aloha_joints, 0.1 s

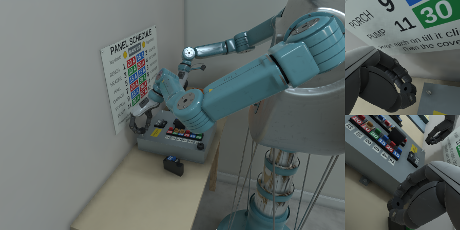R joints 50 39 -59 75 91 -62 -64, 487 -195 93, 4 0 -100, 13 99 0, 18, tips 14 29 124, 24 63 125, 6 62 125. L joints 55 14 -71 77 16 -97 102, 539 128 110, 3 -1 -100, -69 -73 -2, 18, tips 15 -30 124, 24 -62 125, 6 -64 126. Torso joints 451. Base. Camera 137 806 631, 32 -80 -51, -94 -35 -3
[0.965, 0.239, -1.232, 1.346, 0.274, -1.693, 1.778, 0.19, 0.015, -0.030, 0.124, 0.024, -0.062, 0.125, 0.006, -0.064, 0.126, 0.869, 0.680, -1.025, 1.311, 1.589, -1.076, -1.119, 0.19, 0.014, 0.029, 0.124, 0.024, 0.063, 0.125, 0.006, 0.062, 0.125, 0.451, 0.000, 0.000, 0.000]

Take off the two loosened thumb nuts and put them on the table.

[0.955, 0.332, -1.253, 1.459, 0.290, -1.612, 1.680, 0.03, 0.015, -0.044, 0.120, 0.023, -0.056, 0.124, 0.006, -0.057, 0.123, 0.828, 0.640, -1.059, 1.186, 1.626, -1.012, -1.242, 0.03, 0.017, 0.042, 0.120, 0.022, 0.052, 0.122, 0.006, 0.060, 0.124, 0.451, 0.000, 0.000, 0.000]
